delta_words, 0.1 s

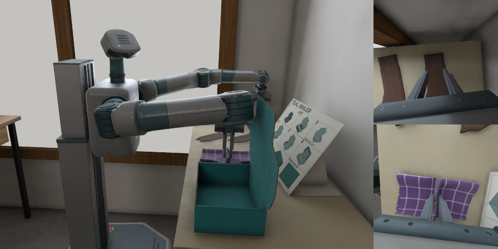R 196 510 1187, 0 100 0, 100 0 -10, 16. L 434 455 1645, 0 98 20, 100 0 1, 49. Base. Camera 1324, 0 29 96, 100 -1 0

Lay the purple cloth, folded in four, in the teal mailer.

R down 6 near 1 tipaway 0 close 8 L right 0 B500500500
